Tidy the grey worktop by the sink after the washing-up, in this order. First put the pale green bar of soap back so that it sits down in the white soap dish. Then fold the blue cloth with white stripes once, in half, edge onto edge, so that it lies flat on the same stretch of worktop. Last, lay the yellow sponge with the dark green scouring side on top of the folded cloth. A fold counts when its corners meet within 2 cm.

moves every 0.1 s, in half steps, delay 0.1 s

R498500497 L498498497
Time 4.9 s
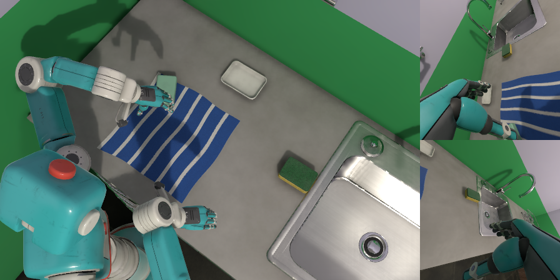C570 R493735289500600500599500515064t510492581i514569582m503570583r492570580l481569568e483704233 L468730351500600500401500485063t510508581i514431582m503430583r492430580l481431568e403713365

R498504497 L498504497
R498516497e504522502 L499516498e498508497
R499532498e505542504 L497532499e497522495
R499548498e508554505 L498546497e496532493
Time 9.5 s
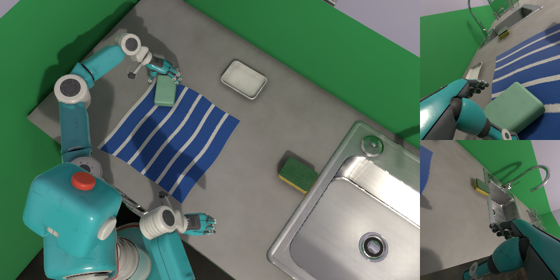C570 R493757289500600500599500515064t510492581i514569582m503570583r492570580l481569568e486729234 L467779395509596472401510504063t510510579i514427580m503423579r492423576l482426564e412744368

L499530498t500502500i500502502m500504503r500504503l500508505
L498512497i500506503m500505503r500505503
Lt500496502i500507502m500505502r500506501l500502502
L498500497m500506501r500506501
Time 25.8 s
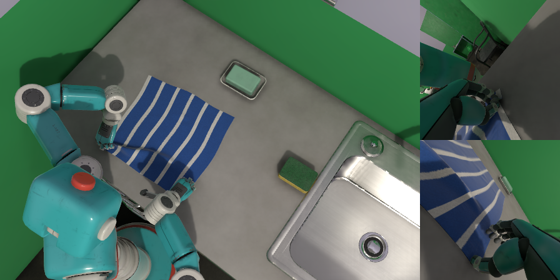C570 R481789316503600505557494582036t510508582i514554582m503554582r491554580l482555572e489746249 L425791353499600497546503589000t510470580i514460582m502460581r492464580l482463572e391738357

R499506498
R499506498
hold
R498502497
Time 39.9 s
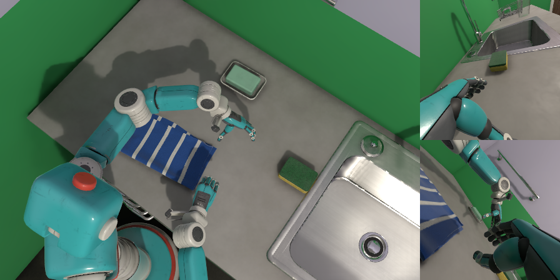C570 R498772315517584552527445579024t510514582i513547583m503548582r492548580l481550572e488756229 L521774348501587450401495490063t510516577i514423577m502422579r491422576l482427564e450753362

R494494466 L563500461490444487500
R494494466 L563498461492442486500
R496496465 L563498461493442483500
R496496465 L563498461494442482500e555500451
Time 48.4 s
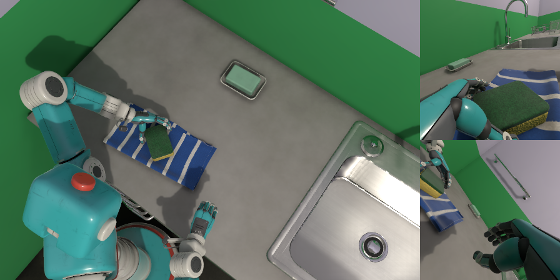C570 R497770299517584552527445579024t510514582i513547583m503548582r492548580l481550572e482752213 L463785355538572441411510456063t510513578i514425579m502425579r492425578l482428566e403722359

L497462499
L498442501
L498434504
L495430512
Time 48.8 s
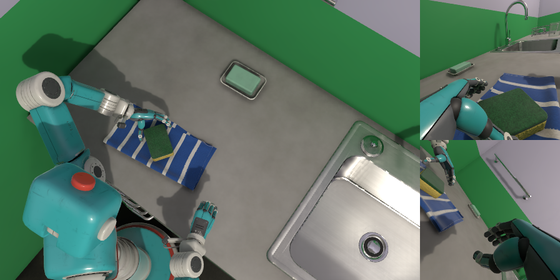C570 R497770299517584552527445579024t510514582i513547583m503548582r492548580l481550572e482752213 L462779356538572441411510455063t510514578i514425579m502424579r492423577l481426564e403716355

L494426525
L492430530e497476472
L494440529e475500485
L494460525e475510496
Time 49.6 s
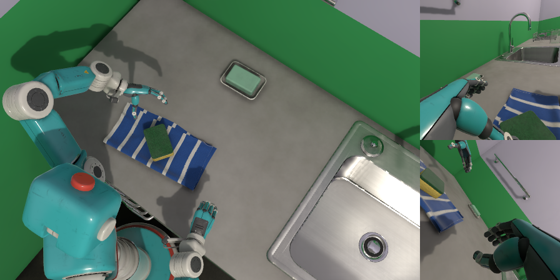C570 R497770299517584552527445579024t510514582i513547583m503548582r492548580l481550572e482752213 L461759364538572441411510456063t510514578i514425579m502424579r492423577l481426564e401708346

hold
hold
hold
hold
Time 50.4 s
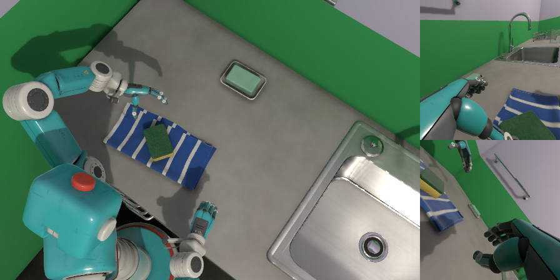C570 R497770299517584552527445579024t510514582i513547583m503548582r492548580l481550572e482752213 L461759364538572441411510456063t510514578i514425579m502424579r492423577l481426564e401708346

done
